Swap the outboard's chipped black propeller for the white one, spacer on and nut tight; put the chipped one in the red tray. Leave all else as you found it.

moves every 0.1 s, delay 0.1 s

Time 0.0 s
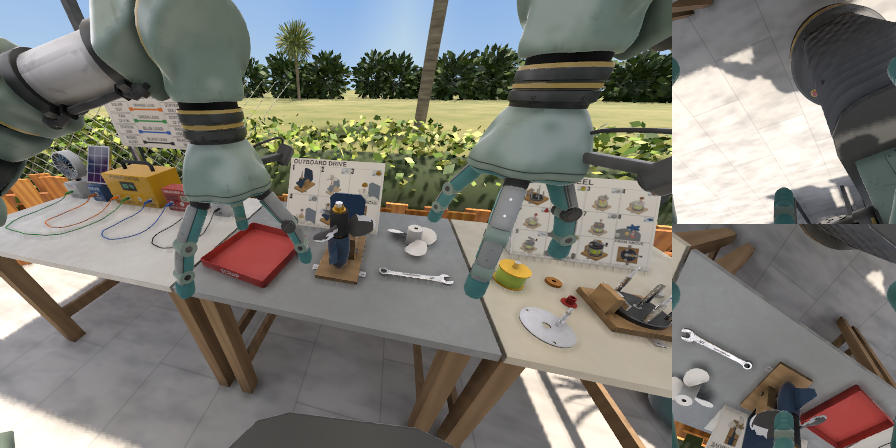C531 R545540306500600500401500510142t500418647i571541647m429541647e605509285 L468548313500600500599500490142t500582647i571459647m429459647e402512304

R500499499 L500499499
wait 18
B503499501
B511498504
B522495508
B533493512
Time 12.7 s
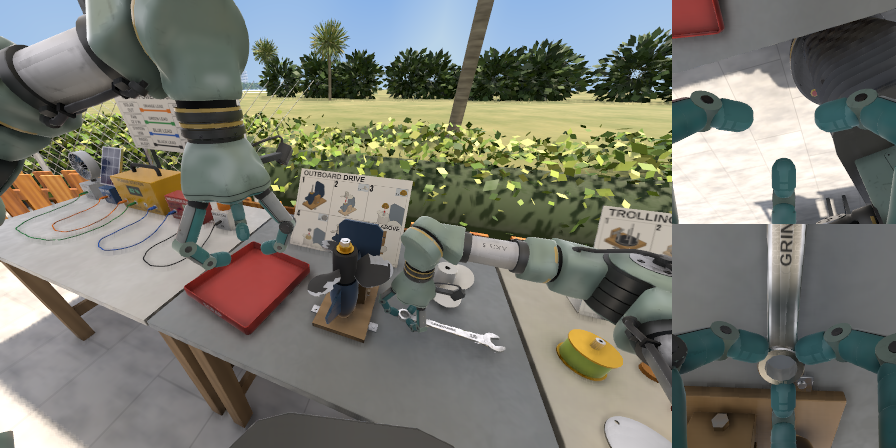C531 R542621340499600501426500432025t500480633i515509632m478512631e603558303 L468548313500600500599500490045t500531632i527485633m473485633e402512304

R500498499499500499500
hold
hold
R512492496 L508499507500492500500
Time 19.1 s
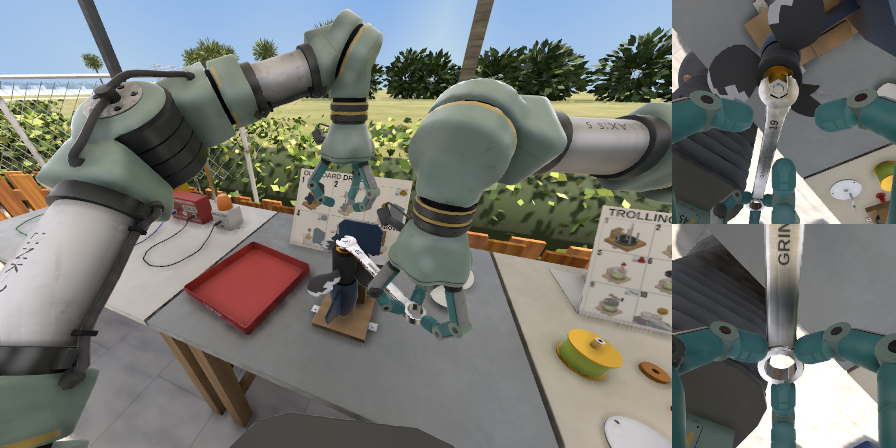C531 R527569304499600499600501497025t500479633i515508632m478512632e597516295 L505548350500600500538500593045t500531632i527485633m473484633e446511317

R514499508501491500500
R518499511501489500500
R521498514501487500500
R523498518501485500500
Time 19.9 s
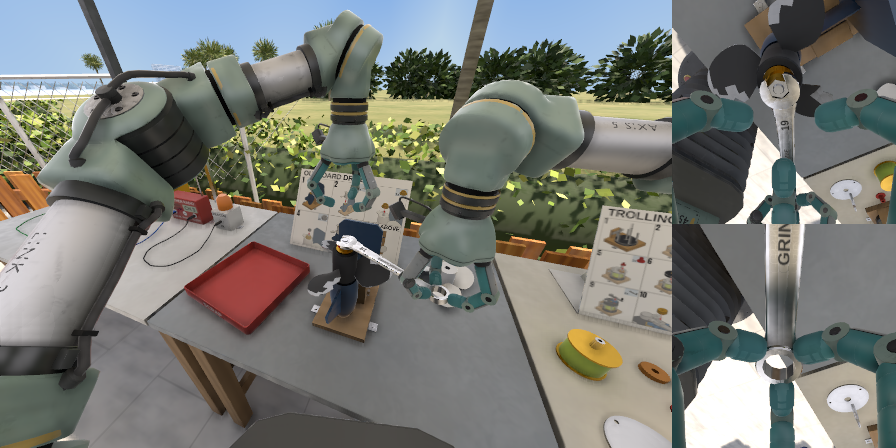C531 R540569313499600498596501528025t500479632i515507632m478511632e605517290 L505548350500600500538500593045t500531632i527485633m473484633e447511317

R519498529501480500500
R514498523501484500500
R509498516501488500500
R504498508
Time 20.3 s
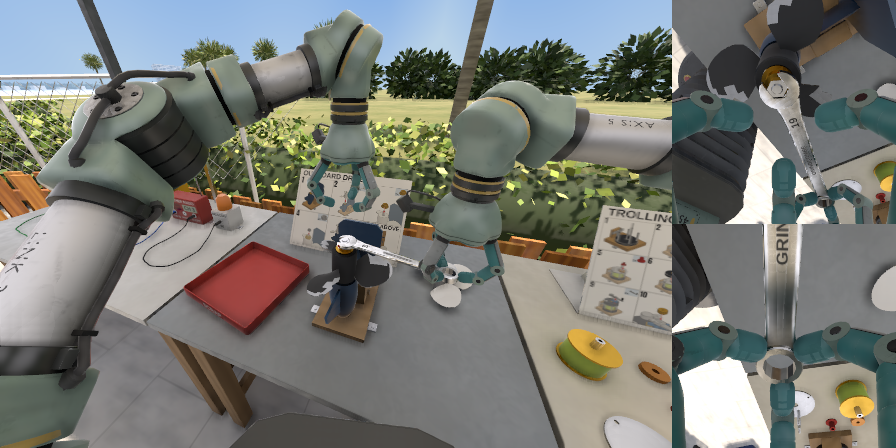C531 R547569323499600498586501551025t500479632i515507632m478511632e607517288 L504548350500600500538500593045t500531632i527485633m473484633e446511316

Rm522490487
R499498500
R499498499501500501500
hold
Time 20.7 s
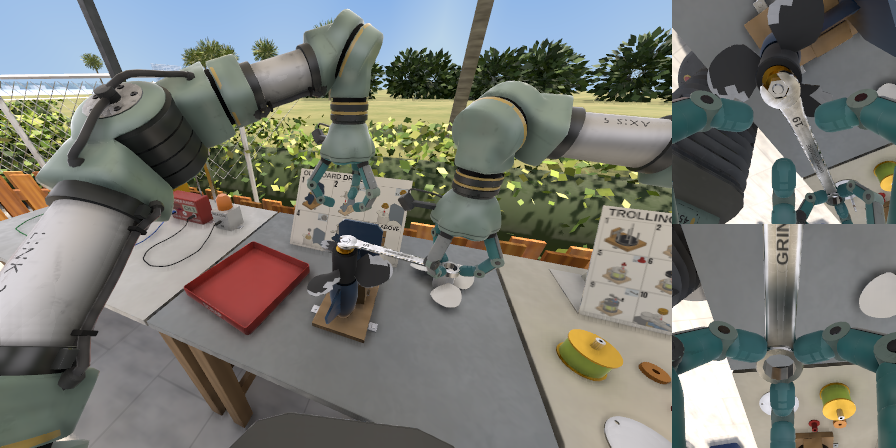C531 R549569326500600499583501555025t500479632i515507632m478511632e607517288 L504548350500600500538500593045t500531632i527485633m473484633e446511316

R499498499
hold
hold
R498498499
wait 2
R504498497501501500500
R510497494
R516496492501502500500
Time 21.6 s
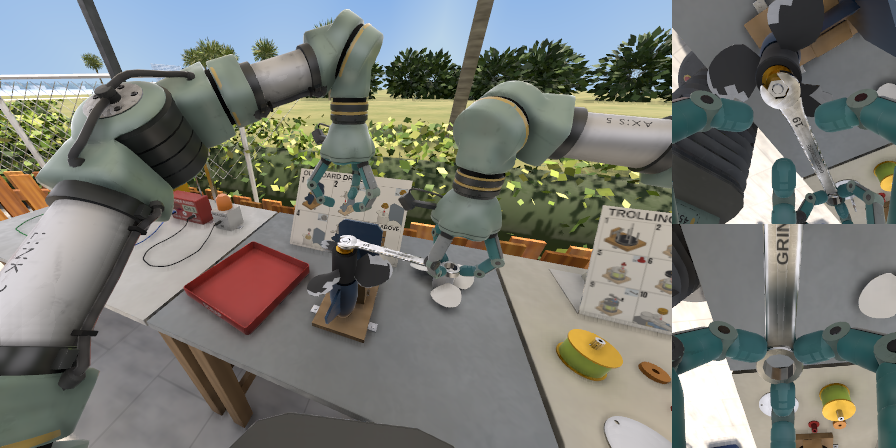C531 R549569325500600499583501555025t500479632i515507632m479511632e607517288 L505548350500600500538500593045t500531632i527485633m473484633e446511316

R518493492
R518486493
R516479494501501500500i477483474m521490488
R509474497501507500500
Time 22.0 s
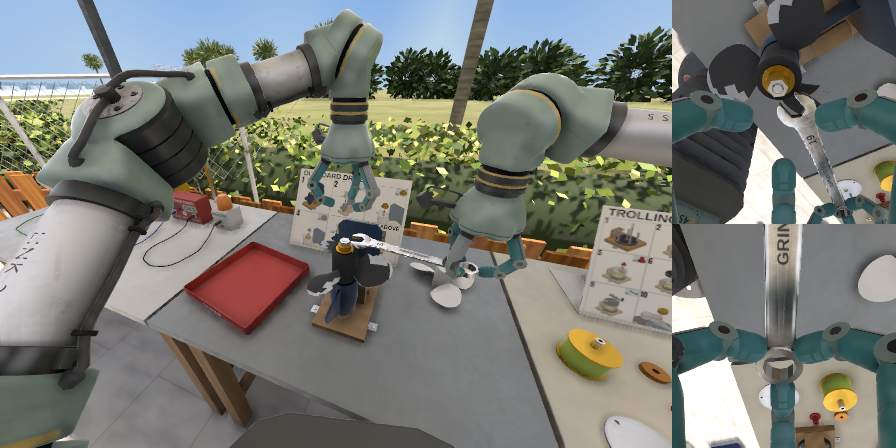C531 R556566323500600500584500554025t500479632i515507632m479511632e612517283 L504548350500600500538500593045t500531632i527485633m473484633e446511316

R503474500500514500500 L498499498500502500500t500498500i496502500m504502500
R498482503500523500500 L498501498500511500500t500497500m504503500
R496491505500530500500 L498503498500521500500i495502500m504503500
R496498505500534500500 L499505498500534499500t500497500i498501500m502501500e498505503
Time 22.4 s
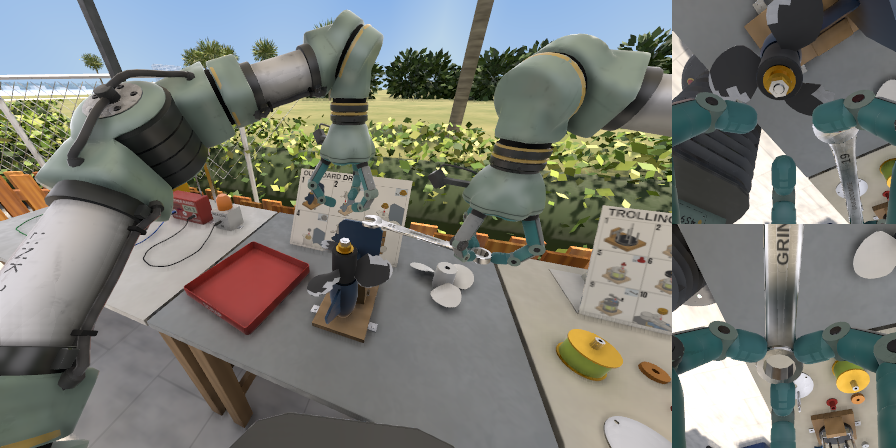C531 R557559324500600500593500537025t500479632i515507632m479511632e612513281 L504549350500600500544500590039t500529633i524486633m476486633e446511317

R496500505500536501500 L499507498500542499500t500494498i493504496m507504496e497506503
R496503505501536501500 L499508497500549499500t500497500i498501500m502501500e497505503
R496508505501536500500 L498509497501552500500t500496498i493504497m507504497e497503502
R496515505501536500500 L498508496501554500500t500490495i486508492m513508492e497503501
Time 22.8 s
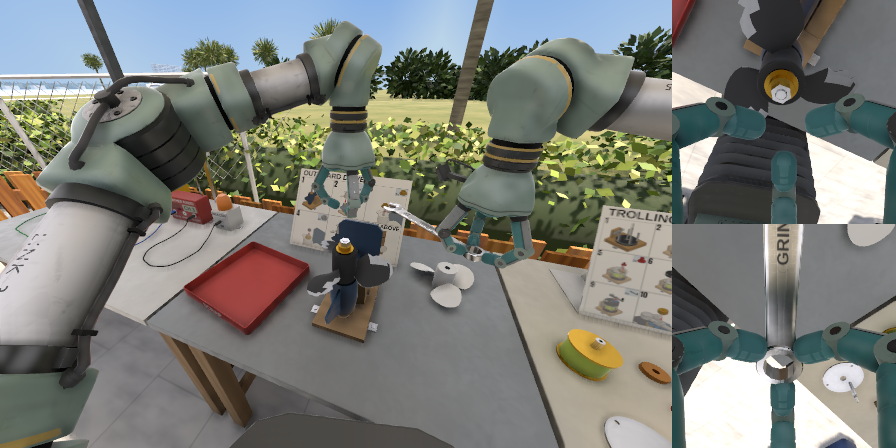C531 R556560326500600500600500494025t500479632i515507632m479511632e610514282 L504552349500600500583500556030t500524632i519489631m481489631e445512317

R496522504501536500500 L498509496500554500500t500499500i498501500m502501500
R496527505501536500500 L498509496500554500500t500502502i506497503m495497503
R496529505501536500500 L499509497500554500500
R497530505501536500500 L499508497500554499500t500503502i506497503
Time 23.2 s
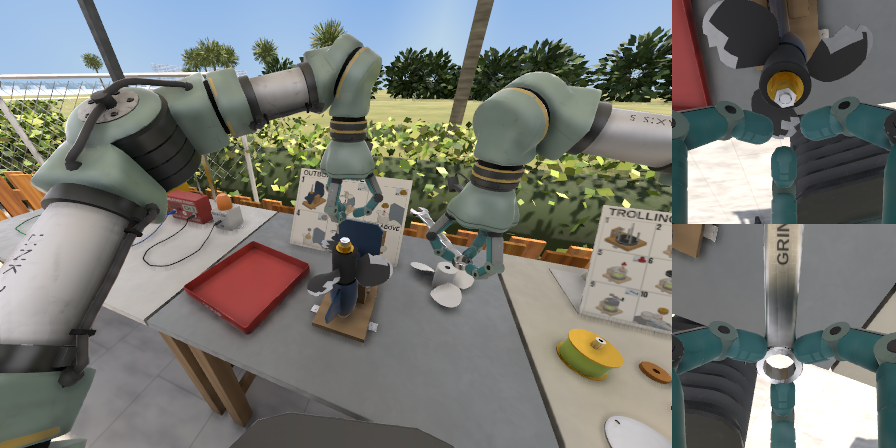C531 R555568328500600500588500452025t500479632i515507632m479511632e611519286 L504555348500600500600500493024t500522631i516490631m484491631e443512317

R496531504501536500500 L498509497500551499500t500501501
R497531505501536500500 L498510497500542499500m499499501
R496531505501536500500 L498512497500532500500
R496531505501536500500 L499509498500518500500
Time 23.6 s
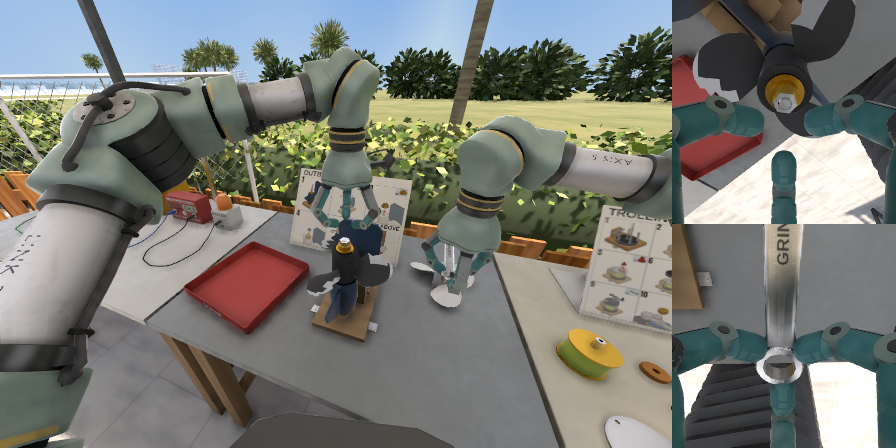C531 R554580330500600500559500419025t500479632i515507632m479511632e612527290 L504559348500600500579500439030t500524633i520489633m480488632e441513317

R496531505501536500500 L499505499500508500500
R496531505501536500500
R496531504500536500500
R496531505500536500500 L499499498500500500500
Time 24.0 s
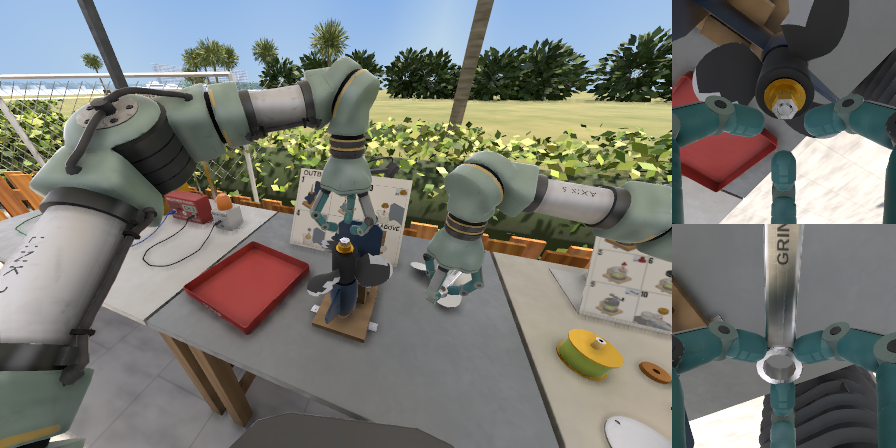C531 R553591332500600500518500402025t500479632i515507632m479511632e612536293 L504561348500600500572500430031t500524633i520489633m480488633e441514318

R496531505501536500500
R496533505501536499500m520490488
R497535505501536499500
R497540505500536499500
